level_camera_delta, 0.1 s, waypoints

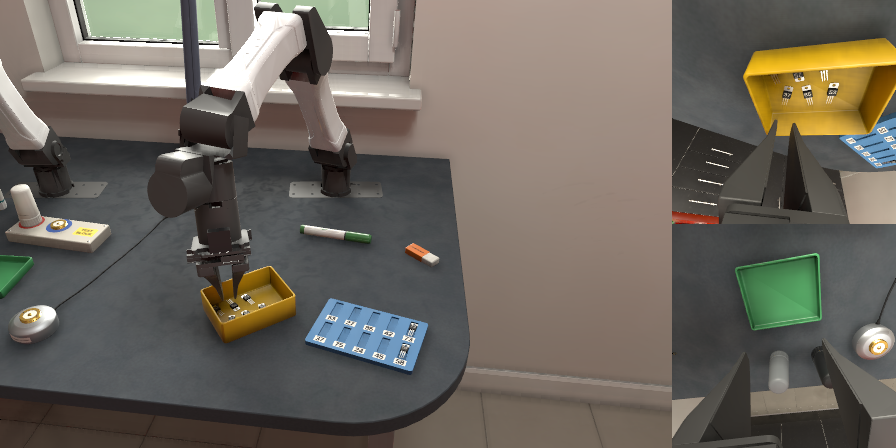R -590 454 673, 2 100 3, 100 -2 -4, 75. L -156 513 605, 8 94 -34, 97 0 22, 15. Camera 1394, 0 55 84, 100 0 0

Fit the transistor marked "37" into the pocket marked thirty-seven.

R500500500 L500519501
